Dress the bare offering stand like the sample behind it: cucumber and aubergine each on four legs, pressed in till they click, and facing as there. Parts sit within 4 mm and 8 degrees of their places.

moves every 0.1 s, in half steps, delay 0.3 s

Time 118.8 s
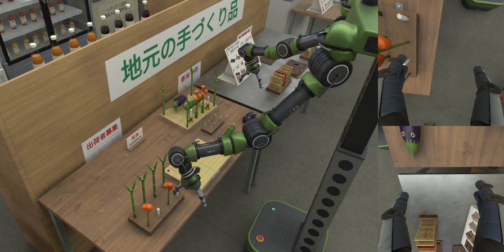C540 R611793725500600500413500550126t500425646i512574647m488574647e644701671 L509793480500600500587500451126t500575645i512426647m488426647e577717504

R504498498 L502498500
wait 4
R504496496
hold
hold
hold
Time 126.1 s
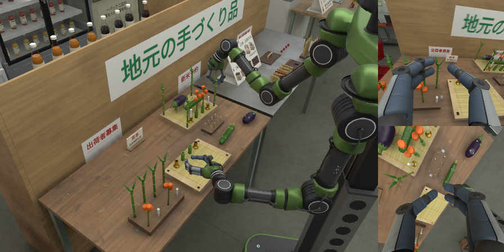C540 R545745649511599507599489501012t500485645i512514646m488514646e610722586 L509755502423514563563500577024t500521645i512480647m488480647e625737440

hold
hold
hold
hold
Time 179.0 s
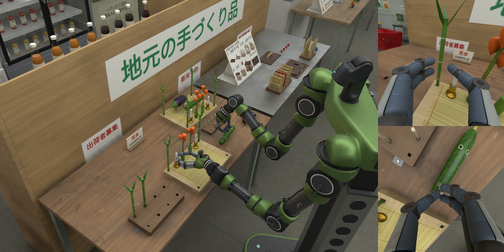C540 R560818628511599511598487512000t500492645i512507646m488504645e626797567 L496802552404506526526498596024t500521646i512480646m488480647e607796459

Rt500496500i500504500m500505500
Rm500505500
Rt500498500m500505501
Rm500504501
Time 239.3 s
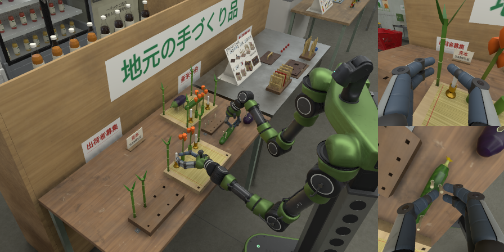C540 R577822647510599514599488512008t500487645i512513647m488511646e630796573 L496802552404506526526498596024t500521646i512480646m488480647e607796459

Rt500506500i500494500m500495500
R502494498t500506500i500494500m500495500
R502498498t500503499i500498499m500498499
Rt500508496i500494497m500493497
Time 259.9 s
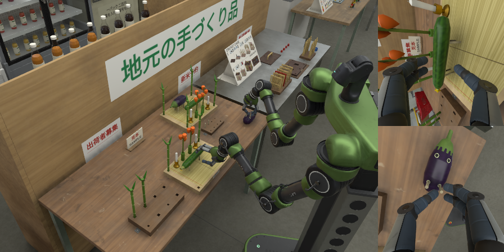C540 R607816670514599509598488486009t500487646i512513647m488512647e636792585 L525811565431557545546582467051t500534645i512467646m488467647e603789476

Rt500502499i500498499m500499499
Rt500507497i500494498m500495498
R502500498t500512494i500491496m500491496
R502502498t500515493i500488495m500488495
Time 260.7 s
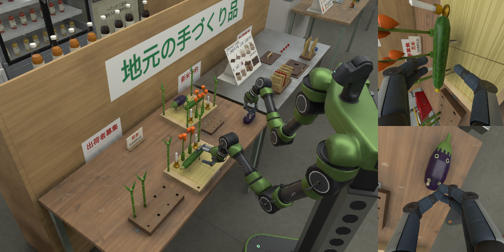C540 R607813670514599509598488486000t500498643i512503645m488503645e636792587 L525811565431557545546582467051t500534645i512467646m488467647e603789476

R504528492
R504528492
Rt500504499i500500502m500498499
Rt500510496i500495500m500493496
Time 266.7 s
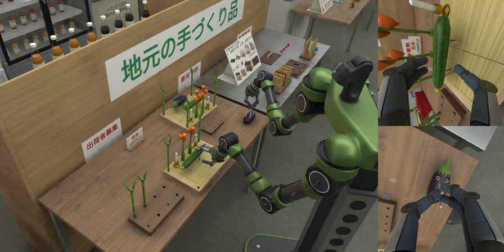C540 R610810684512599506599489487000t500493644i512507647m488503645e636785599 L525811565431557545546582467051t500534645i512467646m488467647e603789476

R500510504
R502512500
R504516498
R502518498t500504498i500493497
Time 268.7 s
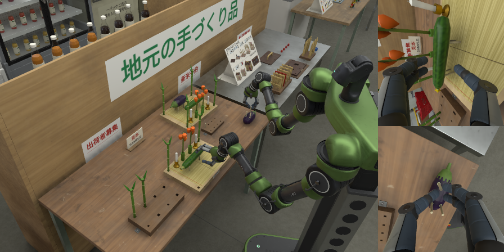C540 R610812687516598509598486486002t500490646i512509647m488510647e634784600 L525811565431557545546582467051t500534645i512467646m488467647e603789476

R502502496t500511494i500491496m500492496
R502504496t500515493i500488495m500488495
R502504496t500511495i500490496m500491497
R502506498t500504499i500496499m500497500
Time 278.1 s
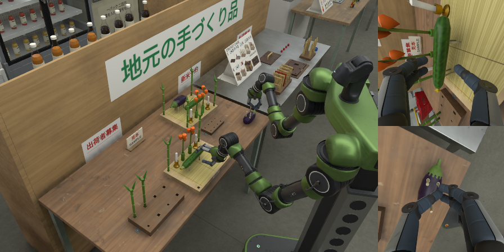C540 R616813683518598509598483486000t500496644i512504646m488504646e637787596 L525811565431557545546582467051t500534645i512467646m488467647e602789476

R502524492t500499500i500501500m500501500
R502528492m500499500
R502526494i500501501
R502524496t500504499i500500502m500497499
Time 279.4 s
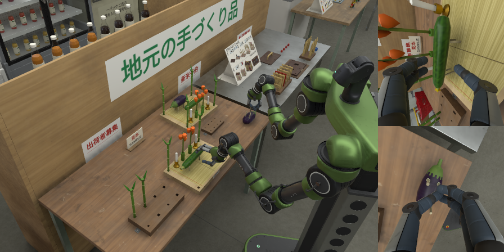C540 R615814682518598511598484486000t500496644i512501643m488501645e637788595 L525811564431557546546582467051t500534645i512467646m488467647e602789477

R502482500498504502500t500459502i500537503m500541501
R500486498500508504500i500539501
R500492498498512506500t500476499m500524499
R498496500498514506500i500514499m500511499
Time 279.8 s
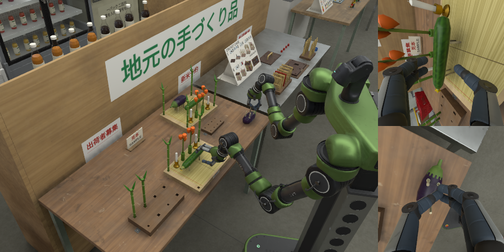C540 R615813683518598509598483486000t500492644i512506645m488507646e637787596 L525811565431557545546582466051t500534645i512467646m488467647e602789477

R498498502498518508500
R498500502498520508500
R498500502498524510500
R496500502498526512500i500501500
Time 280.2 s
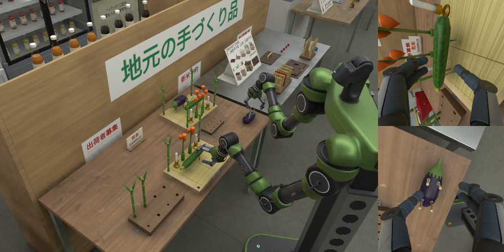C540 R615812683516598507597486481071t500455646i512543647m488544647e637787596 L525811564431557545546582467051t500534645i512467646m488467647e603789476

R496500502498528512500
R496500504496528512500
R496500504496526512500
R496500504498524512500
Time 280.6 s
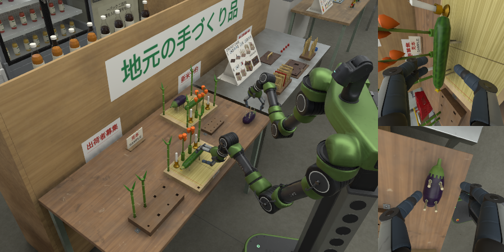C540 R614812684511599504594491468074t500454646i512545647m488545647e637787596 L525811565431557545546582467051t500534645i512467646m488467647e602789476

R498498502498522510500
R498498500498520508500
R500498500498516506500
R500498500500512506500
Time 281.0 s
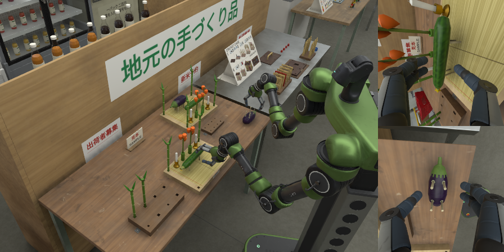C540 R613812685505600501589496454075t500454646i512545647m488545647e638787596 L525811565431557545546582467051t500534645i512467646m488467647e602789476

R500498500500508504500
hold
hold
hold
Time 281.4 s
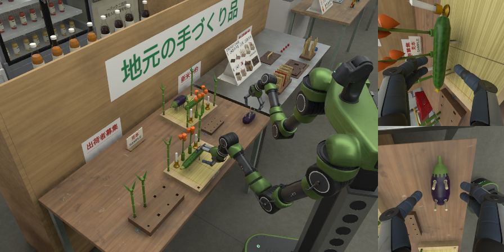C540 R613812685501600500584500445075t500454646i512545647m488545647e638788595 L525811564431557545546582467051t500534645i512467646m488467647e602789476

R502522498500502500500
R500546498500504500500
R500576496500506500500
R500588498500506500500t500504500i500496500m500496500
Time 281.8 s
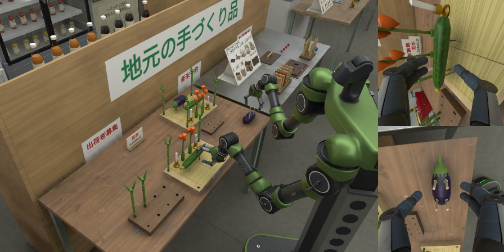C540 R612812685500600500582500443075t500454646i512545647m488545647e638788595 L525811565431557545546582467051t500534645i512467646m488467647e603789476

R500584496t500505500i500495500m500495500
R500566498502504500500
R500540498t500505500i500495500m500495500
R502518498t500505500i500495500m500495500
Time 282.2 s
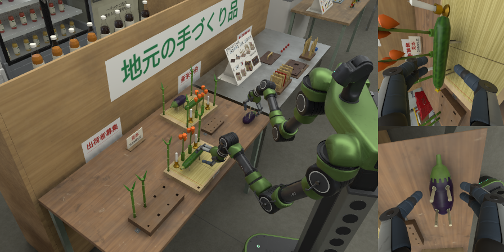C540 R612825685500600500581500441072t500455646i512544647m488544647e639789592 L525811565431557545546582467051t500534645i512467646m488467647e603789476

Rt500505500i500495500m500495500
R502498498500500500500t500505500i500495500m500495500
Rt500505500i500495500m500500499
Rt500500499i500495500m500501500
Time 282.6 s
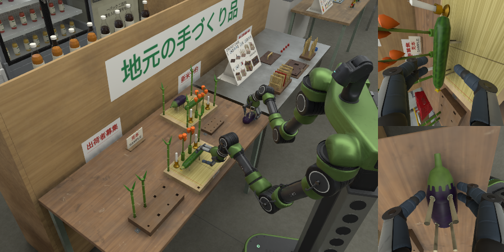C540 R612832685500600500580500440060t500461646i512538647m488538647e639790590 L525811565431557545546582467051t500534645i512467646m488467647e603789476

Rt500499500i500495500
Rt500504499i500497499m500496500
R502490498t500513498i500494499m500491499
R502480496t500520496i500489498m500486498
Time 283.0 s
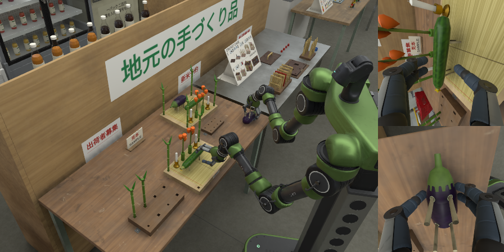C540 R612832685500600500580500440056t500462645i512533647m488538647e639790590 L525811565431557545546582466051t500534645i512467646m488467647e603789476

R500456496t500519496i500487497m500486498
R492432492500496506500t500518496i500485497m500485497 L506496498502498498500t500504500i500496500m500496500
R465412473501482526500m500484497 L526482501514492488500t500513500i500487500m500487500
R434406446502466546500 L548462508527484471500t500514500i500485500m500485500
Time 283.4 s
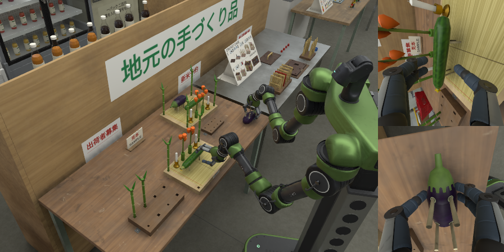C540 R612830685500600500580500440051t500467645i512533647m488537647e639790590 L525811565431557545546582466051t500534645i512467646m488467647e603789476

R411410421502454562500 L571428515542474452500t500511500
R403414405505448570500 L579396519556464436500
R404416395505444574500 L573366523561458426500i500498500
R410416387505444576500 L561350528561456420500
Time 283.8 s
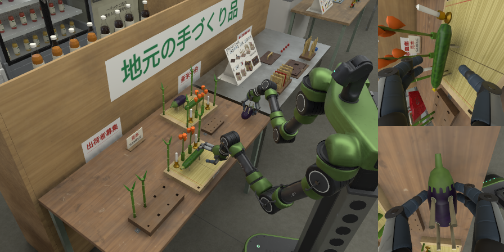C540 R605817680484599500585514449049t500467645i512532646m488536647e639790590 L530807566434559547555580477074t500546646i512455647m488455647e603789476

R420414383507446574500 L551344534553460412500
R430412378507448574500 L543346538545464406500
R439410374507448576500 L546358546533474403500
R451408370507450576500 L550374552522482401500
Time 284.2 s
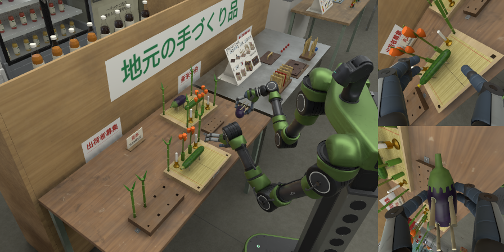C540 R588803663447585493584550478049t500467645i512532646m488536647e641794583 L542786570449567554584551517081t500549646i512452646m488451647e600787478

R463404369507450578500 L560398558508494402500
R475402367507452578500 L568418562497502406500
R489400368505452580500 L580438563487512410500
R503404372505456580500 L588454561481516417500
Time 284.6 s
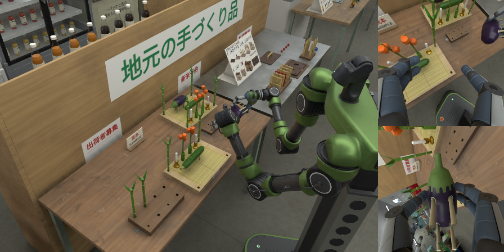C540 R576788642421557477558581503049t500467645i512532646m488536647e642796575 L550764579481577561593495536081t500549646i512452646m488451647e589778486

R512416391503462570500 L584468549479518431500
R517434413502470558500 L571480535482516447500
R514458445499480538500 L547490520489512468500
hold
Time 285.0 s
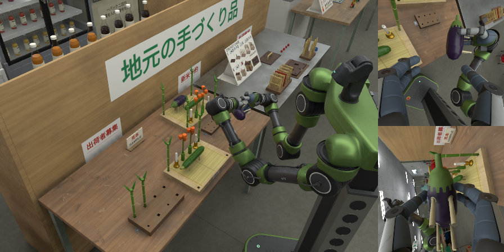C540 R574771620413521456515597517049t500467645i512532646m488536647e642799567 L565754589526580554581452534081t500549646i512452646m488451647e582766496

hold
hold
L502498498
hold
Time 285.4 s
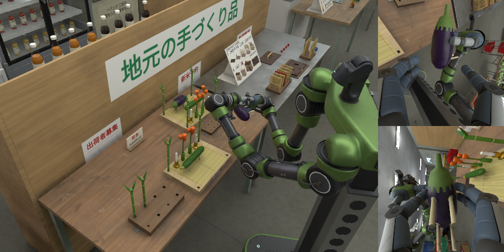C540 R576764611415503447492598518049t500467645i512532646m488536647e642799562 L572752593544577546573440532081t500549646i512452646m488451647e581760501

L510506504500494500500t500498500i500502500m500501500
L524522511498482500500t500494500i500505500m500504500
L537540521498478500500t500498500i500502500m500501500
L539550527498482500500t500501500i500499500
L533548529i500498500
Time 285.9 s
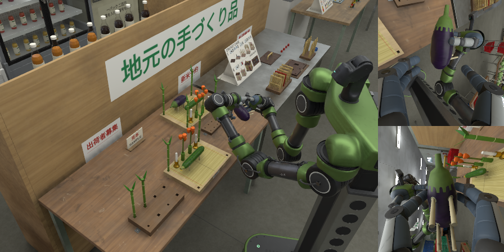C540 R576764611415503447492598518049t500467645i512532646m488536647e641799562 L573753593543577546572440534080t500549646i512452646m488452647e583762500

L525542525
L517532519t500495500i500505500m500505500
L512520512t500495500
L508510506t500495500i500505500
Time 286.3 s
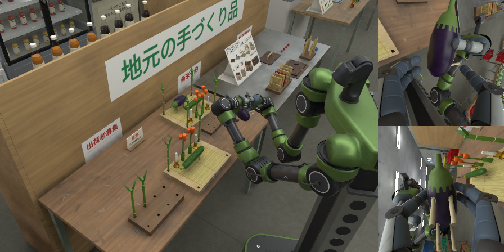C540 R576764611415503447492598518049t500467645i512532646m488536647e642799562 L578760597539578549569440541077t500548646i512453646m488453647e587766499

Lt500495500i500505500m500505500
Lt500495500i500505500m500505500
Lt500495500i500505500m500505500
Lt500495500i500501500m500505500
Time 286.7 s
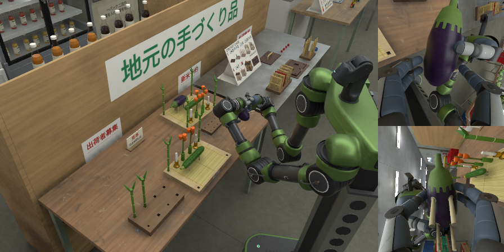C540 R576764611415503447492598518049t500467645i512532646m488536647e641799562 L580764601539578549569440541069t500544646i512457646m488457647e589767499

Lt500495500i500499500m500505500
R502498496 Lt500495500m500500499
Lt500496499i500504500m500503499
Lt500490498i500509499m500509499
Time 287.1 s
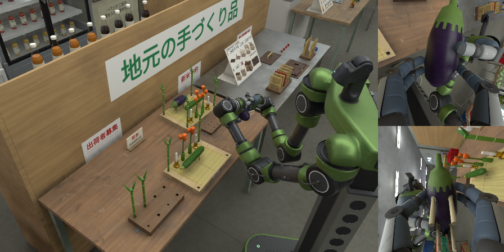C540 R576764612415503447492598518049t500467645i512532646m488536646e641799562 L580765601539578549569440541059t500537646i512460647m488462647e589767499

Lt500484496i500515498m500516498
Lt500484496i500515498m500516498
Lt500483496i500516498m500517497
Rt500512498i500489498m500489498 Li500515498
Rt500504499i500496499m500496499
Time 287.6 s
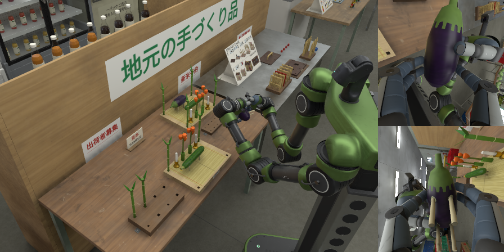C540 R576764611415503447492598518049t500467645i512532646m488536646e642799562 L580765601539578549569440541056t500535645i512461646m488462646e589767499

R504498498t500499500i500501500m500501500
Rt500498500i500502500m500502500
R508498500t500497500i500503500m500503500
R526496513t500496500i500504500m500504500
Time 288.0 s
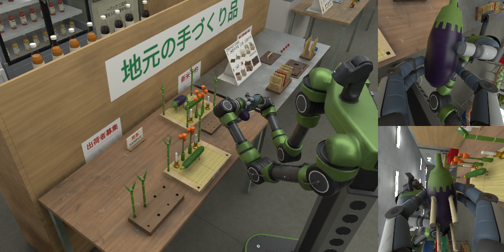C540 R576764611415503447492598518050t500467645i512532646m488536646e642799562 L580765601539578549569440541054t500534645i512463646m488463646e589767499

R549496528t500490500i500511500m500509500 L498498494
R570496542i500509500m500507500 L479502481500500502500
R574496543t500496500i500504500m500501500 L457514466500502510500
R553496530t500496500i500503500m500501500 L440546454497508532500
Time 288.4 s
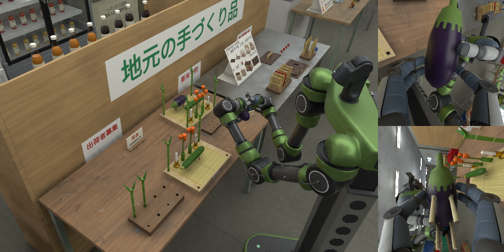C540 R577764612415503447492598518057t500463645i512536647m488539646e642799563 L580765601539578549569440541054t500534645i512463646m488464646e589767499

R528496513 L434580448496516558500
L436602444493522580500
L438604442491528590500
R502498498 L438594440489532594500
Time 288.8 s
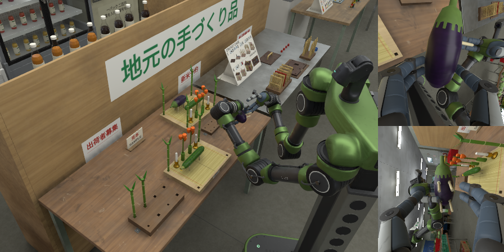C540 R588763619415503447492598517071t500456645i512544647m488544647e643798568 L574768597535580549573444540054t500534645i512463646m488464646e587768497

L436582440487536595500
L434570438485540595500
L434558436483542593500
L436546436481546593500
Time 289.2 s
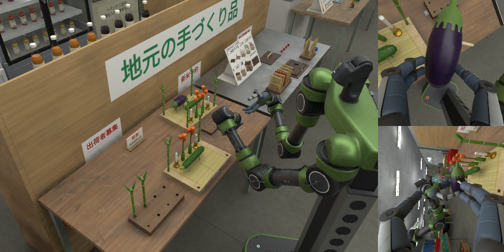C540 R589763619415503447492598518075t500453645i512545647m488545647e643798568 L562785588499590543595487529053t500534645i512463647m488464646e591773494

L440536436477548593500
L444526438473550589500
L448524440469548583500
L458532451472538567500
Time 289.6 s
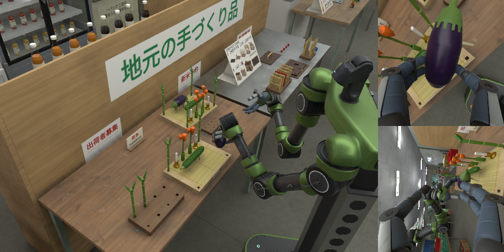C540 R589763620415503447492598518075t500453645i512545647m488545647e643798568 L550796578461582541591541505053t500534645i512463647m488464646e597781488

L471548465478528549500
L485560481
L494564490494506512500
L500546496
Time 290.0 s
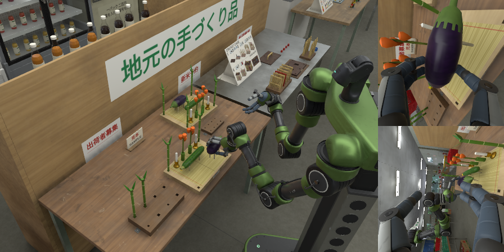C540 R589763620415503447492598518075t500453645i512545647m488545647e643798568 L539802567436562544556578472053t500534645i512463647m488464646e605789478

L502524498500500502500
hold
hold
hold
